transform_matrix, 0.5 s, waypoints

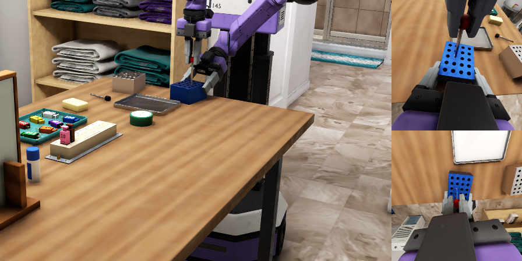R 548 -10 127, 0 0 -100, -1 -100 0, 15. L 516 -9 38, 81 -25 -53, -30 -95 0, 75. Camera 2225 525 524, -90 -28 -33, -31 95 5
right matrix: 1.000 -0.015 0.002 0.548 -0.015 -1.000 -0.001 -0.010 0.002 0.001 -1.000 0.127; gripper: 0.015
left matrix: 0.501 -0.298 0.812 0.516 -0.157 -0.954 -0.254 -0.009 0.851 0.000 -0.525 0.038; gripper: 0.075

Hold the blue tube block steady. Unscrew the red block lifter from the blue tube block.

right matrix: 0.946 0.323 0.002 0.548 0.323 -0.946 -0.001 -0.011 0.001 0.001 -1.000 0.130; gripper: 0.000
left matrix: 0.501 -0.303 0.811 0.516 -0.161 -0.953 -0.256 -0.009 0.850 -0.003 -0.526 0.038; gripper: 0.065
